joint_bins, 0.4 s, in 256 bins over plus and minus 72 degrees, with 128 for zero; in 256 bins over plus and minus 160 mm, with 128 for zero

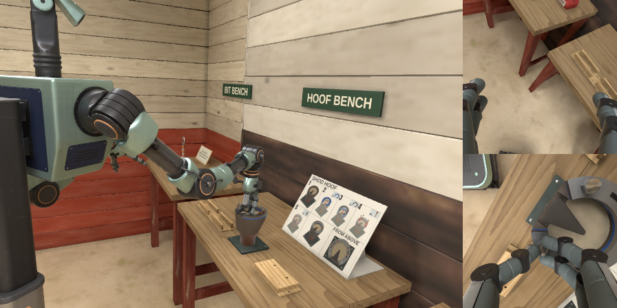R joints 40 14 63 11 -103 -8, 606 -358 177, 0 0 -100, 100 2 0, 0, tips 0 -9 144, 12 10 146, -12 6 146. L joints 5 0 126 0 -89 111, 545 235 279, 67 -1 -75, 27 -93 25, 126, tips 0 75 145, 12 -74 147, -12 -74 147. Torso joints 840. Base. Camera -456 -837 675, 86 46 -22, 48 -87 4

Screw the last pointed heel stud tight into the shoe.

128 127 128 128 128 209 0 128 125 130 128 130 129 128 130 129 128 128 128 128 128 128 255 128 128 128 128 128 128 128 128 128 128 128 128 128
